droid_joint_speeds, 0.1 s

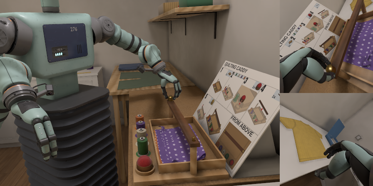R joints 2 22 9 140 42 -109 56, 400 -334 195, 25 -8 -97, 93 -26 26, 45, tips 13 10 105, 18 68 105, 3 68 105. L joints 25 62 -38 135 58 -102 103, 390 238 140, 1 -2 -100, -99 -12 -1, 21, tips 13 -22 104, 18 -56 105, 3 -54 105. Torso joints 310. Base. Camera 793 -541 424, -56 78 -29, 82 57 -7

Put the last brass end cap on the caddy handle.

[0.00, 0.00, 0.00, 0.00, 0.00, 0.00, 0.00, 0.44, 0.000, 0.000, 0.000, 0.000, 0.000, 0.000, 0.000, 0.000, 0.000, 0.00, 0.00, 0.00, 0.00, 0.00, 0.00, 0.00, 0.69, 0.000, 0.000, 0.000, 0.000, 0.000, 0.000, 0.000, 0.000, 0.000, 0.000, 0.000, 0.000, 0.00]
